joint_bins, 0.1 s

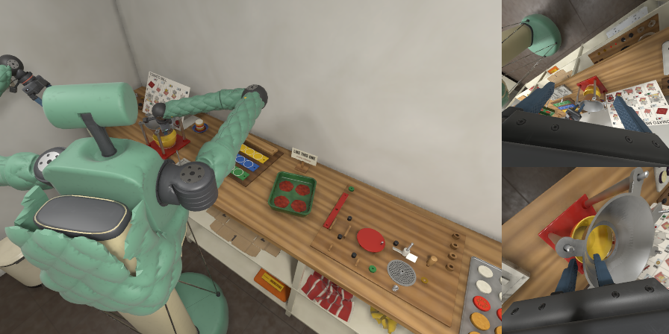R joints 95 15 -104 110 -118 62 -25, 693 202 177, 38 29 -88, 69 55 48, 31. L joints 111 99 -89 111 117 -98 -55, 520 640 423, 12 -41 -90, 96 29 0, 110. Torso joints 760. Base. Camera -454 -516 1098, 70 13 -70, 17 -99 -1

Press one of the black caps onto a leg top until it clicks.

128 129 128 129 128 128 128 71 128 128 128 128 128 128 128 255 128 128 128 128
